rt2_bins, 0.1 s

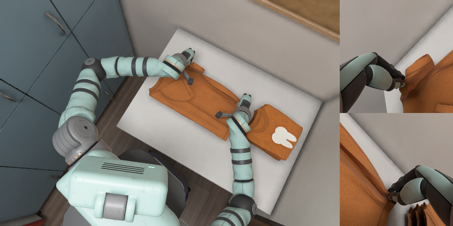R 608 -45 28, 25 6 -97, 94 22 25, 0, tips 13 32 105, 18 43 106, 3 41 106. L 566 227 87, 11 3 -99, -97 -23 -12, 0, tips 13 -32 105, 19 -42 106, 4 -38 105. Base. Camera 171 -40 1146, 17 16 -97, 69 -73 0

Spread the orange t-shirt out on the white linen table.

0 125 128 129 130 121 128 255 128 128 128 128 128 128 128 128 128 120 126 129 128 125 128 254 128 128 128 128 128 128 128 128 128 128 128 128
